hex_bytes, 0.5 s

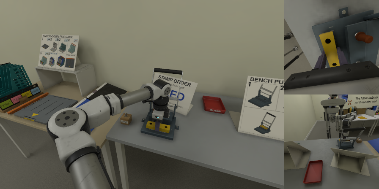R 84 475 478, 0 100 0, 31 0 95, 33. Camera 515, 0 51 86, 100 0 0

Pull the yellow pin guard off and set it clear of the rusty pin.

80080181F80080080094C
